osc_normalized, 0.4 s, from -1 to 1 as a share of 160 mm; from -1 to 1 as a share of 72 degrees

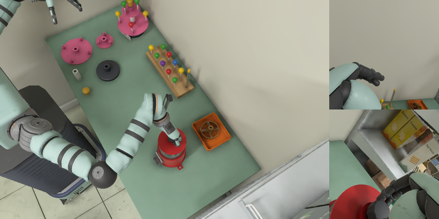R 448 -546 239, 0 0 -100, -2 -100 0, 27, tips 10 19 105, 19 57 105, 4 60 105. L 406 -26 523, -6 -85 -53, -100 8 -2, 81, tips 13 10 103, 18 -89 104, 3 -89 105. Camera 201 -787 1335, 25 30 -92, 75 -66 0

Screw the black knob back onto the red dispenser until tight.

[-0.005, 0.006, -0.002, 0.002, -0.004, 0.585, 0.79, 0.033, 0.212, -0.084, -0.014, -0.127, -0.041, -0.001, -0.069, -0.018, -0.007, -0.003, 0.002, 0.000, 0.000, 0.000, -1.00, 0.000, 0.000, 0.000, 0.000, 0.000, 0.000, 0.000, 0.000, 0.000]
